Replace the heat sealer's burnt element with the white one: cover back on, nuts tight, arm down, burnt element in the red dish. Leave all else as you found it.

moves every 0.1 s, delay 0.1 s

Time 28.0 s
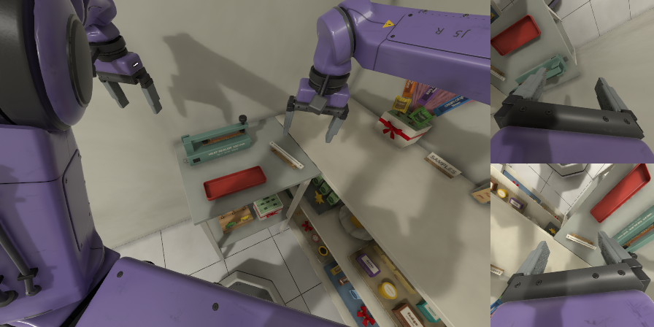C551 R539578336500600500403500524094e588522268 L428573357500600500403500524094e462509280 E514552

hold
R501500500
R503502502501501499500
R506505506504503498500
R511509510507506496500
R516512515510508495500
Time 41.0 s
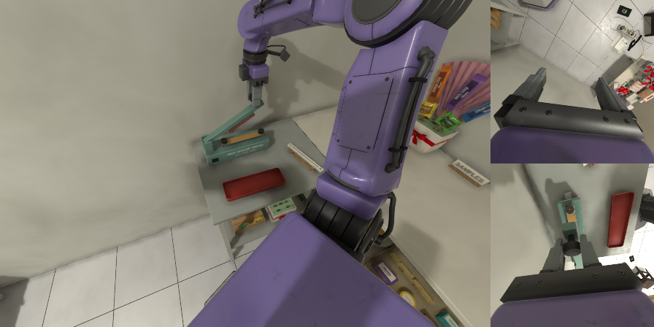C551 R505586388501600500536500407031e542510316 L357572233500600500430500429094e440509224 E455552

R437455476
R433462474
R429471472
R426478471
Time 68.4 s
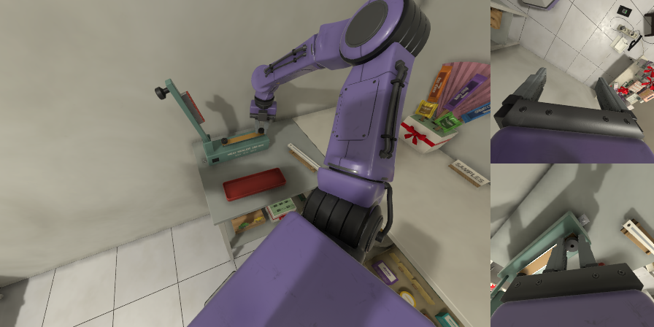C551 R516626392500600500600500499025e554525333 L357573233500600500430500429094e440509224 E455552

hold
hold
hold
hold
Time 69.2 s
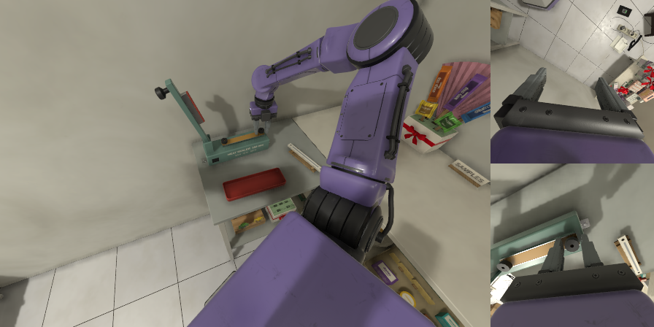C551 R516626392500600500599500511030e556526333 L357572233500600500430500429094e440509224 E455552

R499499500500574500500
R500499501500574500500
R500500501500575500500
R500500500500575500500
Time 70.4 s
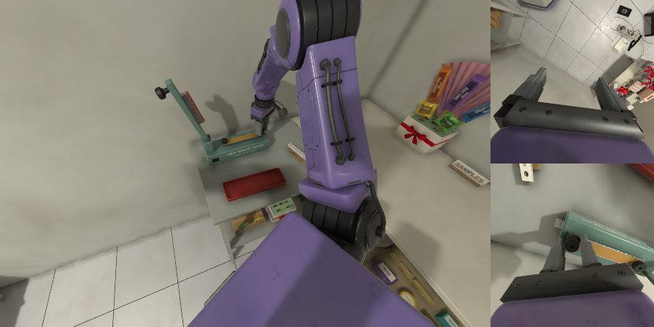C551 R516626392500600500433500426031e522519326 L357572233500600500430500429094e440509224 E455552

R500500500500575500500
R500500500500575500500
R500500500500575500500
R500500500500571500500e475511495
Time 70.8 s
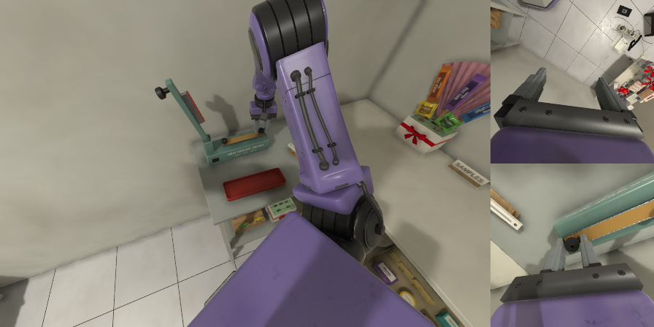C551 R516626392500600500400500497031e513522324 L357572233500600500430500429094e440509224 E455552

R500500500500552500500
R500500500500531500500
R500500500
hold
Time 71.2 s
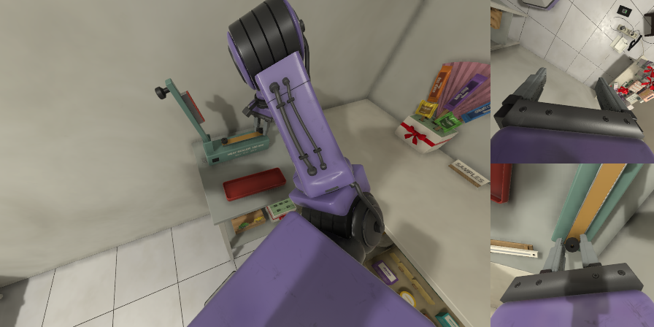C551 R516626392500600500418500557031e507524323 L357572233500600500430500429094e440509224 E455552

hold
hold
R500499500500477500485
R500499500500454500500
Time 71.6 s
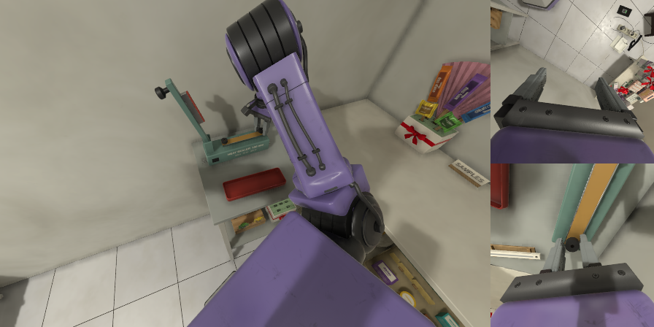C551 R516626392500600500420500560031e507524323 L357572233500600500430500429094e440509224 E455552

R500499500500436500500
R500499500500429500500
R500499500500426500500e524491504
R500499500500425500500
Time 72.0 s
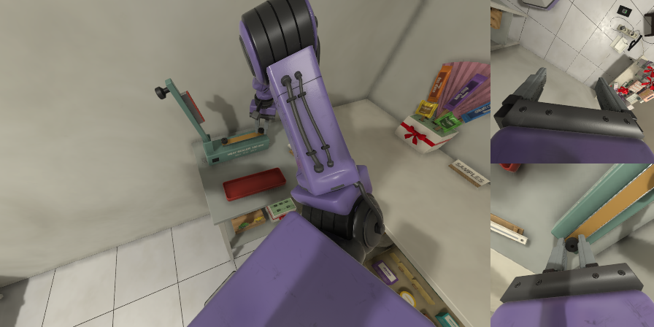C551 R516626392500600500400500509025e512522324 L357572233500600500430500429094e440509224 E455552

R500498500500425500500
R500498500500425500500
R500498500500425500500
R499498500500425500500
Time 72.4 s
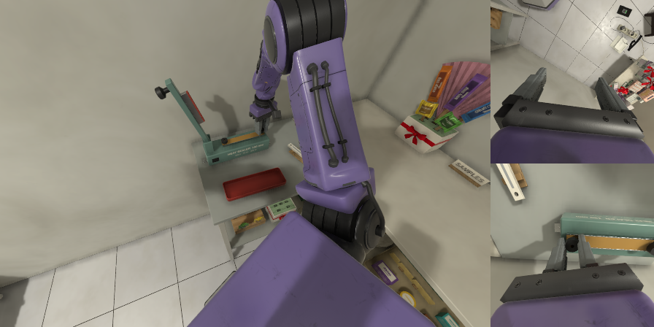C551 R517625392500600500425500434025e521519325 L357572233500600500430500429094e440509224 E455552

R499498500500425500500e533498506
R499498500500425500500
R499497500500425500500
R499497500500425501500
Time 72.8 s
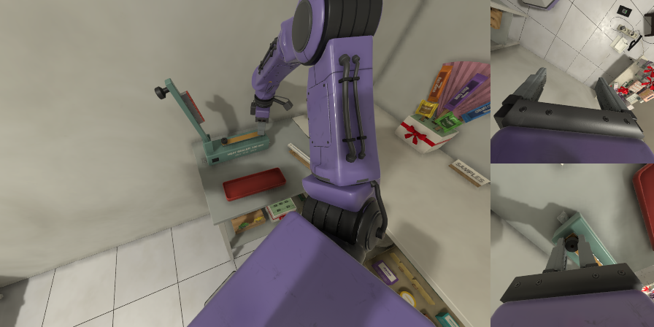C551 R516625392501600500497500400025e531519328 L357572233500600500430500429094e440509224 E455552

R499497499499425501500
R499497499499425500500e537507507
R500498499500425500500
R500499500500425500500
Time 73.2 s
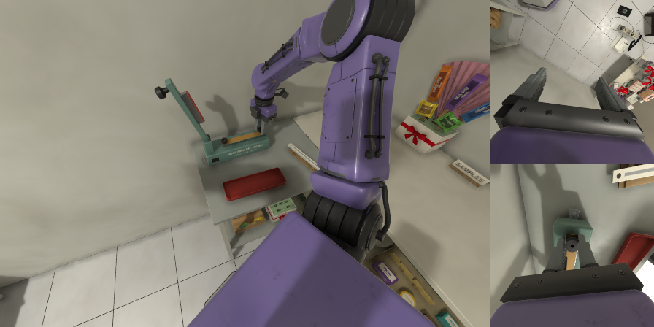C551 R516625392500600500570500429025e543520330 L357572233500600500430500429094e440509224 E455552

R500500500500425501500
R500499500500429500500
R500499500500448500500
R500500500500470500500
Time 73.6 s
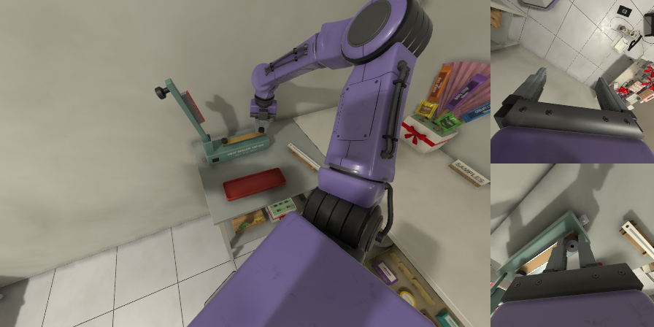C551 R516625392500600500600500502025e555525333 L357572233500600500430500429094e440509224 E455552

hold
hold
hold
hold
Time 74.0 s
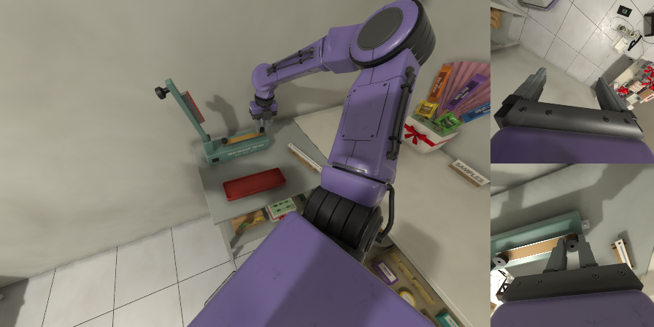C551 R516625392500600500596500528025e558527334 L357572233500600500430500429094e440509224 E455552

R500496499
R500491499500500500500
R500485499
R502482500500503500500
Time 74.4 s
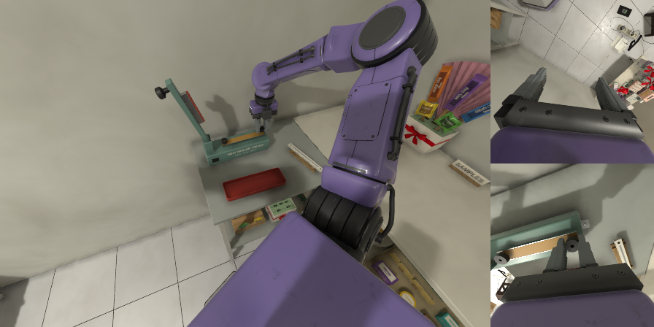C551 R516623392500600500596500528025e559526333 L357572233500600500430500429094e440509224 E455552

R514483504500521500500
R528487508500542500500
R543494512499560500500
R551501514500568500500
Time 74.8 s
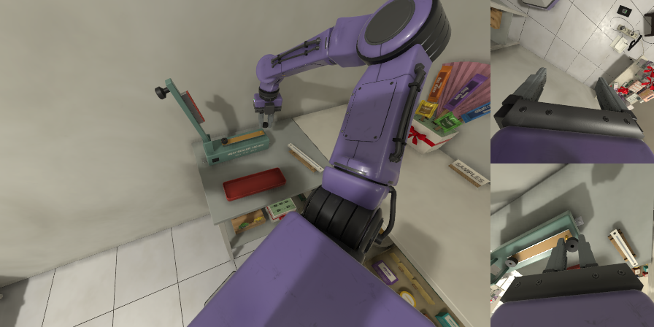C551 R521618394500600500600500503025e559524330 L357572233500600500430500429094e440509224 E455552

R550510514500572500500
R545519512500573499500
R533530510500573499500
R523540507500572499500
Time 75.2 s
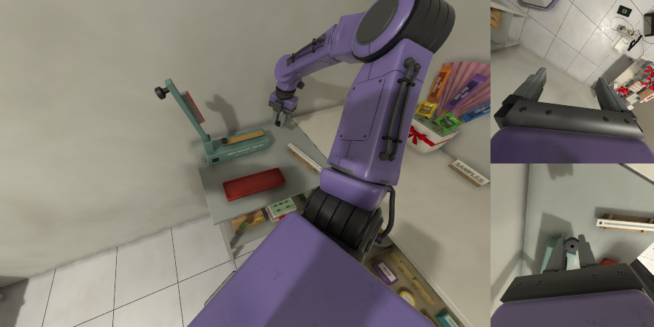C551 R536622398499600500573500432025e555521329 L357572233500600500430500429094e440509224 E455552

R513547504500570499500
R507549502500564499500
R503543500501545500500
R501534500501526500500
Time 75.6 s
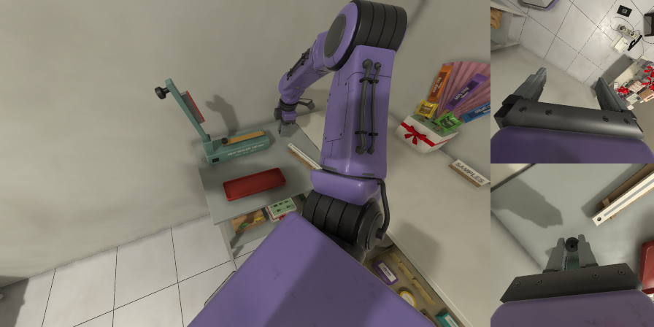C551 R540636399500600499508499400025e546526335 L357572233500600500430500429094e440509224 E455552

R500523499
R500515499
R500508500
R500504500
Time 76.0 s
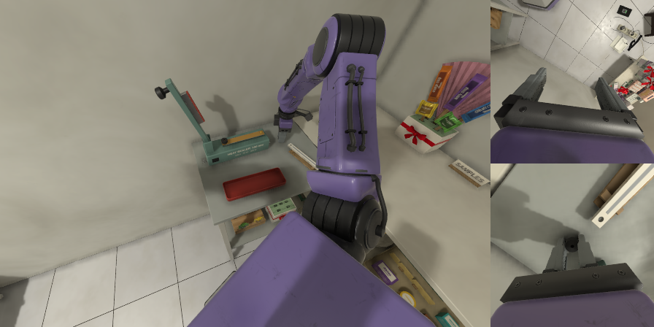C551 R541644399500600500493500400025e543530339 L357572233500600500430500429094e440509224 E455552

hold
hold
R500500500500500500519
R500498500
R500490500
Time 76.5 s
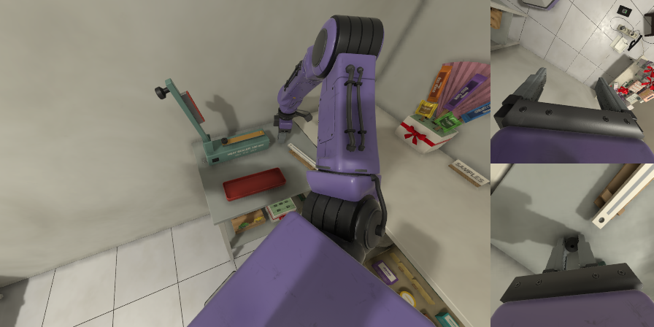C551 R541644399500600500493500400026e543530339 L357572233500600500430500429094e440509224 E455552

R500479500500502500500
R500460500500513500500
R498444499500527500500e484472477
R488435495500543500500
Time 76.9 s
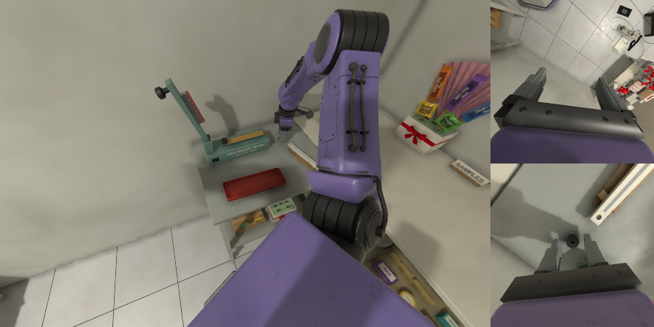C551 R541639399500600500490500401044e543527337 L357572233500600500430500429094e440509224 E455552

R474436491500553500500
R455452485500557500500
R439471479499556500500
R428488475499553500500
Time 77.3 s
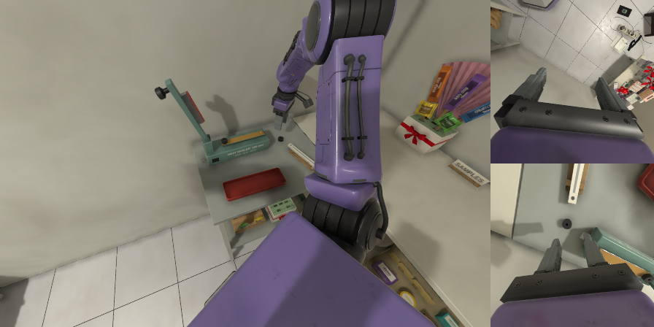C551 R534620397500600501443501418044e533518327 L357572233500600500430500429094e440509224 E455552

R423496473499551500500
R422499473499550501500
R421501472500550501500
R421501472500550501500e447511469
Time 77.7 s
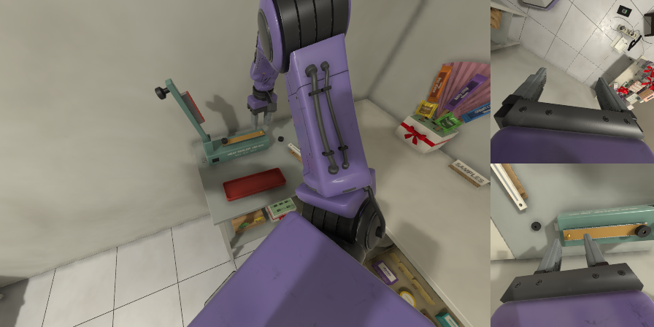C551 R512616389501600500408501462044e515516318 L357573233500600500430500429094e440509224 E455552

R423503473500550500500
R433509476499548500500e461515478
R445517481499543501500e474515488
R465523487500531501500e484513498
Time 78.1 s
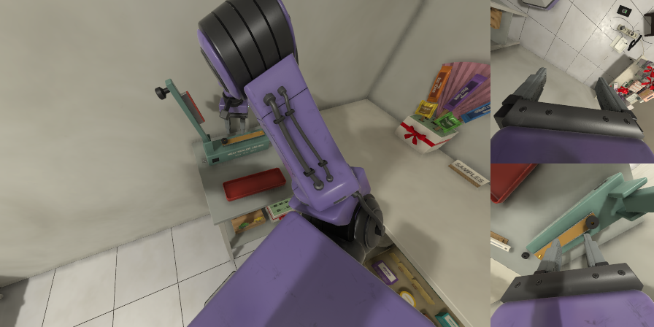C551 R488617381501600500401501514044e499520309 L357573234500600500430500429094e440509224 E455552

R482525494e490511503
R493520498
R498515499
hold
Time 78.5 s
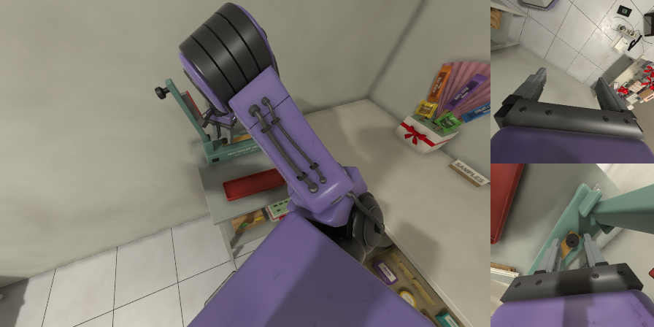C551 R479624378500600500408500540044e495524309 L357572233500600500430500429094e440509224 E455552

R500504500
hold
hold
hold
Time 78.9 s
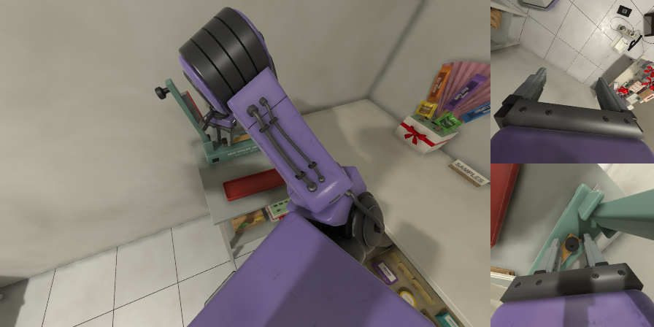C551 R479626378500600500409500540044e494525310 L357572233500600500430500429094e440509224 E455552

R500500500500477500472
R500500499500453500500
R500500499500433500500
R500500500499425500500e521491513
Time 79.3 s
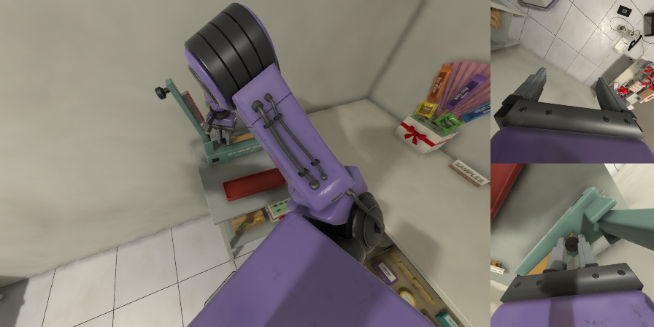C551 R479626378500600500401500514024e496524311 L357572233500600500430500429094e440509224 E455552

R500500500499422500500
R500500500499421500500
R500500500500421500500
R500500500500421500500
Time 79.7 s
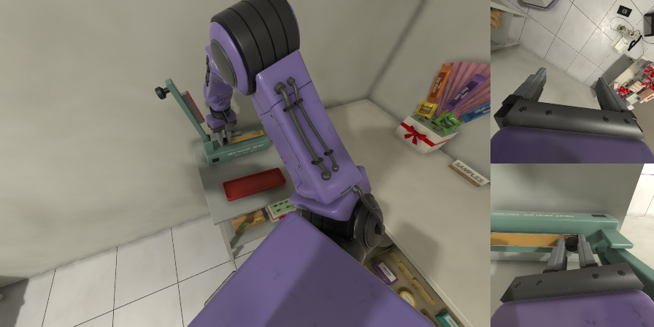C551 R479626378500600500423500436024e503521315 L357572233500600500430500429094e440509224 E455552

R500500500500421500500
R500500500499421500500e528497517
R500500500499421500500
R500500500499421500500
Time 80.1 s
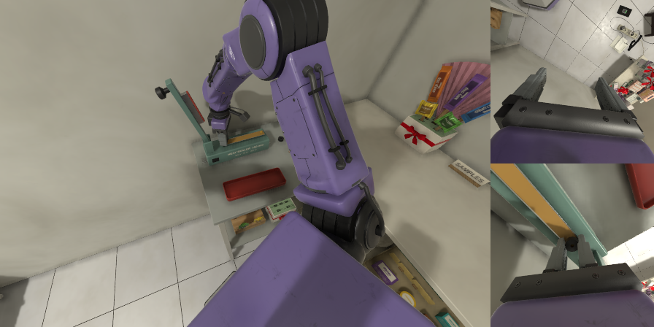C551 R479626378500600500498500400024e512519321 L357572233500600500430500429094e440509224 E455552

R500500500499421500500
R500500500499422500500
R500500500499422500500
R500500500499422500500
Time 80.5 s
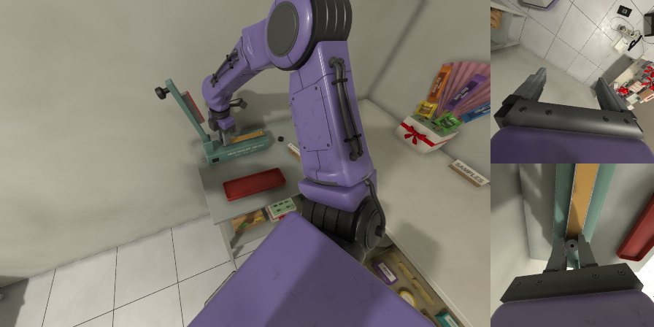C551 R479626378500600501574500433024e521520326 L357573233500600500430500429094e440509224 E455552

R500500500499421500500
R500500500499425500500
R500500500500445500500
R500500500500468501500
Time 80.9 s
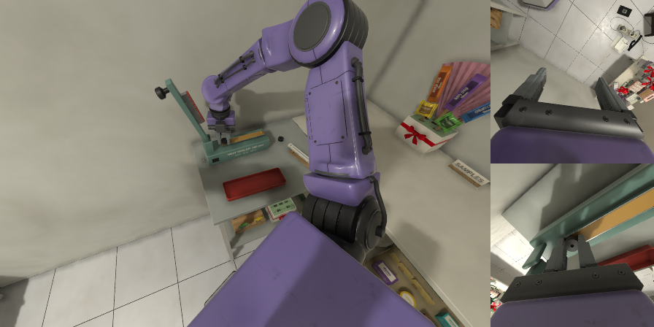C551 R479626378500600500600500510024e531524333 L357572233500600500430500429094e440509224 E455552

hold
hold
hold
hold
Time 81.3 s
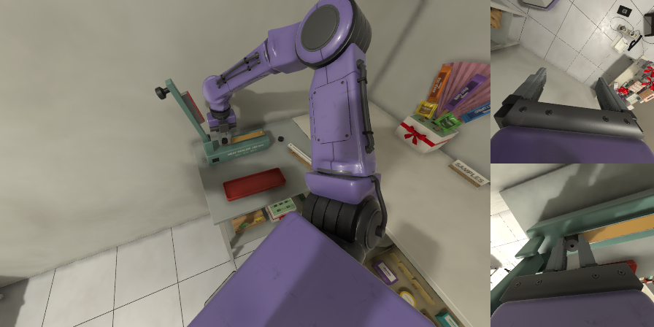C551 R479626378500600500596500528024e535525335 L357573233500600500430500429094e440509224 E455552

R500500500500524500510
R500500500500548500507e479489487
R500500500500567500500
R500499500500575500500
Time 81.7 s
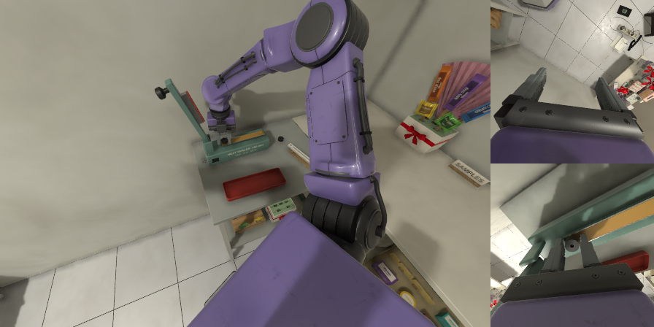C551 R479627378501600500600499500031e532524334 L357572233500600500430500429094e440509224 E455552

R499499500500577500500
R500499500500578500500
R500500500500578500500
R500500500501579500500e466496478
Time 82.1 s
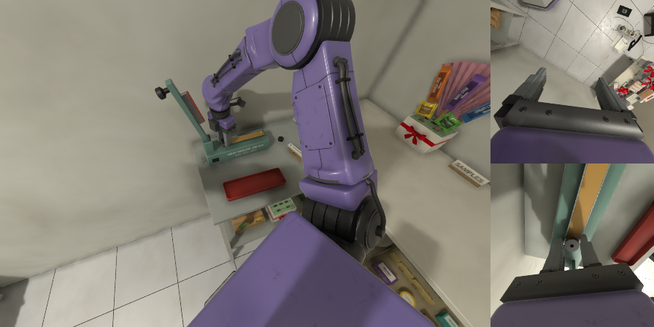C551 R479626378500600500568499426031e523521328 L357573233500600500430500429094e440509224 E455552

R500500500501579500500
R500500500500579500500
R500499500500578500500
R500500501500578500500
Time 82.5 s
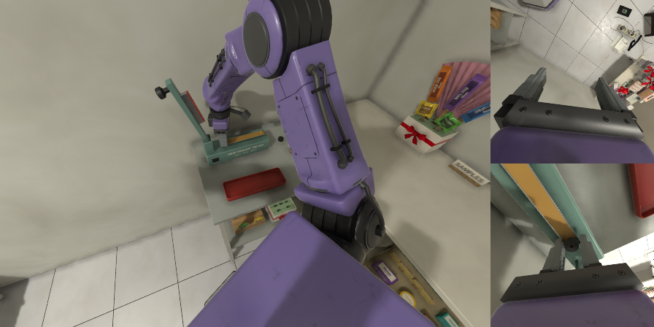C551 R479626378500600500488500401031e513519321 L357572233500600500430500429094e440509224 E455552

R500499501500578500500
R500500500500579500500e471507482
R500500500500579500500
R500500500500579500500
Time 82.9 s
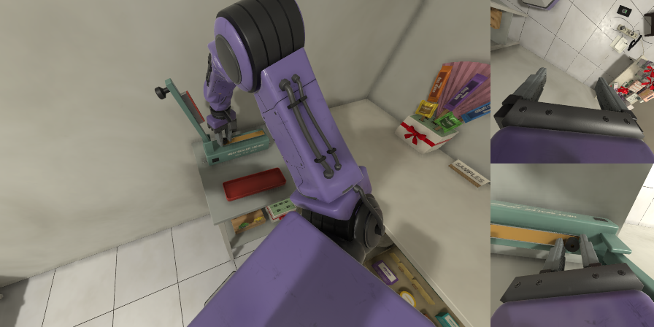C551 R479626378500600500418500443031e504521316 L357572233500600500430500429094e440509224 E455552

R500500500500578500500
R500500500500575500500
R500500500500555500500
R500500500500532500500
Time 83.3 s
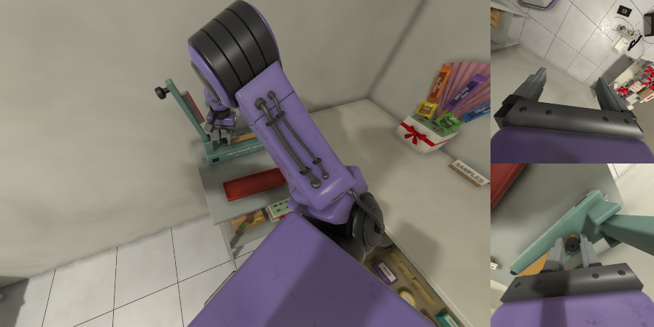C551 R479626378500600500403500523031e497524311 L357572233500600500430500429094e440509224 E455552

hold
hold
hold
hold
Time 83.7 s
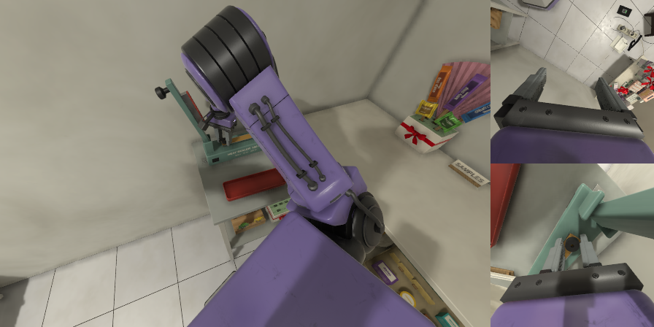C551 R479626378500600500409500541031e495524310 L357572233500600500430500429094e440509224 E455552

R500500500500476500485e503498501
R500500500500453500500
R500499500500433500500
R500500500500425500500
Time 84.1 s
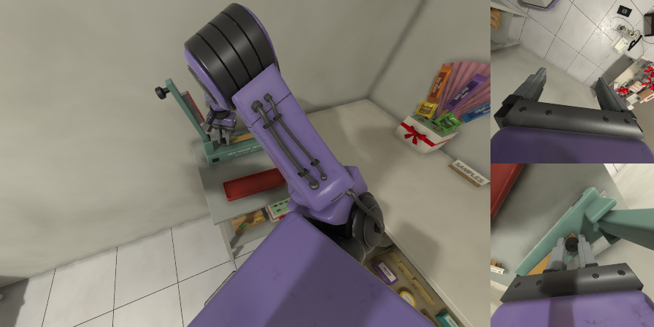C551 R479626378500600500401500514024e496524311 L357572233500600500430500429094e440509224 E455552

R500500500500422500500
R500499500500421500500
R500499500500421500500e525493515
R500499500500421500500
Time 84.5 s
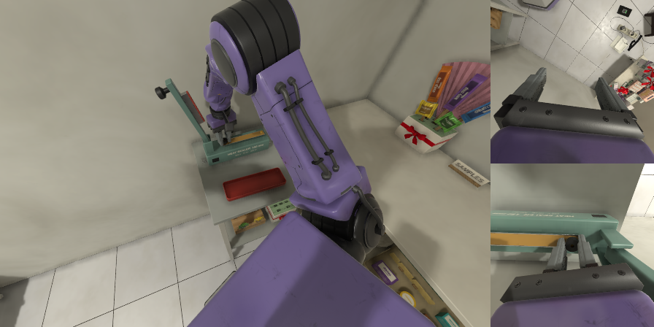C551 R479626378500600500423500436024e503521315 L357572233500600500430500429094e440509224 E455552

R500499500500421500500
R500499500500421500500
R500499500499422500500
R500499500499422500500
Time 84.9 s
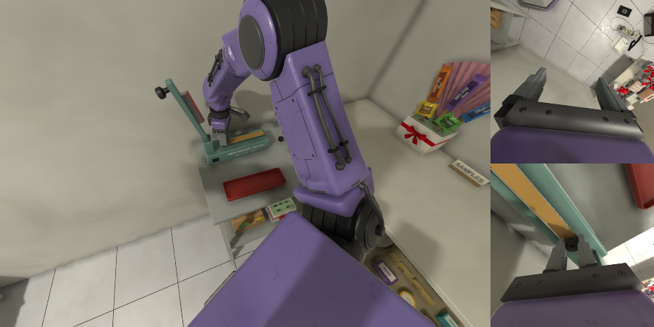C551 R479626378500600500498500400024e511519320 L357572233500600500430500429094e440509224 E455552

R500499500499422500500e530502519
R500499500499421500500
R500499500499421500500
R500500500499421500500
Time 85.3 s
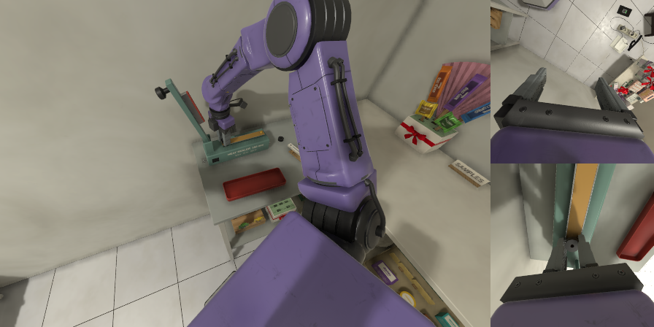C551 R479626378501600501574500433024e521520326 L357573233500600500430500429094e440509224 E455552

R500500500499421500500
R500499500499425501500
R500499500499445501500
hold
